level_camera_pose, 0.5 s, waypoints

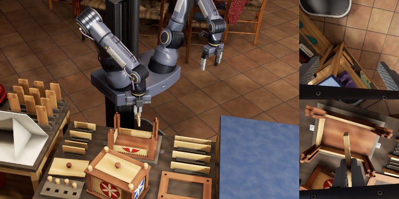R -8 1119 1314, -1 100 0, 98 1 19, 7. L 373 1069 1684, 0 100 0, 77 0 64, 110. Base. Camera 1350, 3 62 79, 100 -4 0
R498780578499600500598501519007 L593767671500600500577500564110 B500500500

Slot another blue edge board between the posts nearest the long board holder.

R518787577499600500599501484000
